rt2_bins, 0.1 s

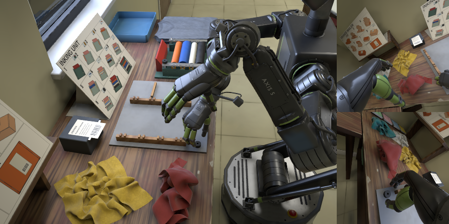R 388 290 53, 0 0 -100, 63 78 0, 41, tips 15 18 124, 24 75 125, 6 75 125, -10 40 66, -21 39 60. L 401 448 329, 1 0 -100, -97 -25 -1, 96, tips 15 12 123, 21 -106 124, 4 -106 125, -13 -107 122, -28 -104 102. Base. Camera 347 999 829, 14 -72 -67, -99 -15 -5

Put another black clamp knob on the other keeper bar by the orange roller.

0 128 128 127 128 127 131 145 128 128 128 128 128 128 128 128 128 128 128 128 128 128 128 128 128 128 128 128 128 0 128 128 128 128 128 128 128 128 128 128 128 128 128 128 128 128 128 128
